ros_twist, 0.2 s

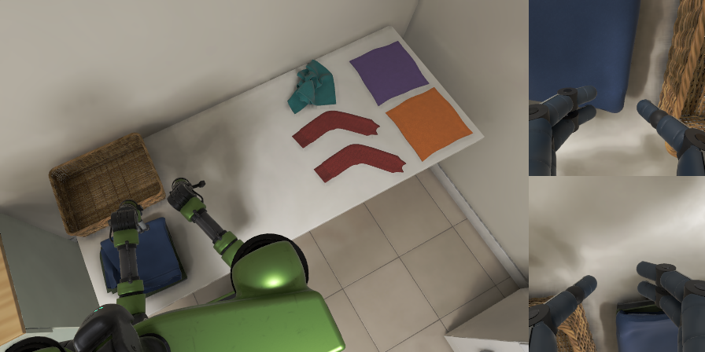R 550 -68 149, 0 -1 -100, -100 -1 0, 42, tips 0 -30 146, 12 29 147, -12 29 146. L 549 131 149, -1 0 -100, 100 1 -1, 42, tips 0 30 146, 12 -29 146, -12 -29 147. Base. Camera 1 -198 1560, 34 -12 -93, -40 -91 -3

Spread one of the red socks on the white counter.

right_twist: {linear: {x: -0.001, y: -0.002, z: 0.000}, angular: {x: 0.00, y: 0.00, z: 0.00}}
right_gripper: {position: 0.042}
right_thumb: {thumb_x: 0.000, thumb_y: 0.000, thumb_z: 0.000}
right_index: {index_x: 0.000, index_y: 0.000, index_z: 0.000}
right_middle: {middle_x: 0.000, middle_y: 0.000, middle_z: 0.000}
left_twist: {linear: {x: -0.001, y: -0.002, z: 0.001}, angular: {x: 0.00, y: 0.00, z: 0.00}}
left_gripper: {position: 0.042}
left_thumb: {thumb_x: 0.000, thumb_y: 0.000, thumb_z: 0.000}
left_index: {index_x: 0.000, index_y: 0.000, index_z: 0.000}
left_middle: {middle_x: 0.000, middle_y: 0.000, middle_z: 0.000}
cmd_vel: {linear: {x: 0.035, y: -0.255}, angular: {z: 0.00}}
